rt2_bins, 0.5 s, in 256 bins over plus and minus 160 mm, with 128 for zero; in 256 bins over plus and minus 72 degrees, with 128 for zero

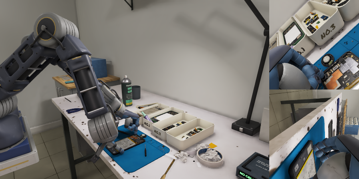R 559 -360 16, 57 5 -82, -4 100 3, 68, tips 12 -1 105, 17 81 105, 3 77 105, -10 75 102. L 675 -327 20, 3 -17 -98, -100 -1 -3, 0, tips 18 -37 68, 14 -40 105, 5 -36 63, -8 -34 55. Camera 273 -933 418, 54 80 -27, 82 -57 -5

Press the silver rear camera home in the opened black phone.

0 128 128 128 128 128 128 87 128 128 128 128 128 128 128 128 128 128 128 128 127 128 129 128 128 128 255 128 128 128 128 128 128 128 128 128 128 128 128
